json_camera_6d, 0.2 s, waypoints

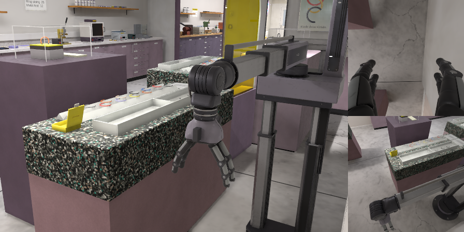R 76 148 882, -1 96 28, 86 15 -48, 126, tips 18 -74 147, 18 74 147, -18 74 147, -18 -74 147. Camera 1362, 1 -96 -28
{"arm": {"position": [0.076, 0.148, 0.882], "rotation": [0.506, -0.236, 0.830, 0.863, 0.154, -0.482], "gripper": 0.126, "thumb": [0.018, -0.074, 0.147], "index": [0.018, 0.074, 0.147], "middle": [-0.018, 0.074, 0.147], "ring": [-0.018, -0.074, 0.147]}}

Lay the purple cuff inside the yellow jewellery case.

{"arm": {"position": [0.071, 0.145, 0.894], "rotation": [0.506, -0.235, 0.830, 0.863, 0.154, -0.482], "gripper": 0.114, "thumb": [0.018, -0.062, 0.147], "index": [0.018, 0.063, 0.147], "middle": [-0.018, 0.063, 0.147], "ring": [-0.018, -0.063, 0.147]}}
